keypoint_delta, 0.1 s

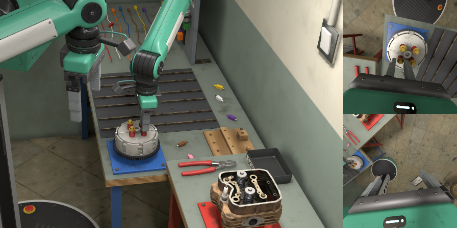R -139 637 977, 0 100 0, -20 0 -98, 110. L -27 1007 1419, -1 100 0, -22 0 98, 23. Base. Camera 1138, 3 56 83, 100 -5 0

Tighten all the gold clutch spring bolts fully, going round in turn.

R498499502500500499501499499 L494491504500500500500500500 B500500500
